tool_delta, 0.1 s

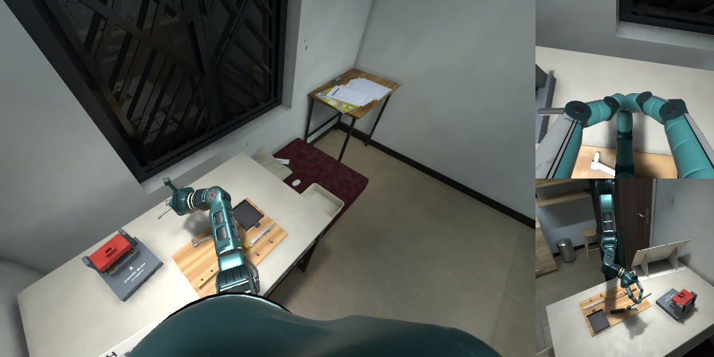R -343 676 462, -56 64 52, 81 31 49, 3, tips 0 -6 152, 6 4 151, -14 8 152. Base. Head -26 50. Camera 896, 0 77 64, 100 0 0

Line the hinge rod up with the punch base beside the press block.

R492504508500500500497t500511494i489494493m514492493 B500500500
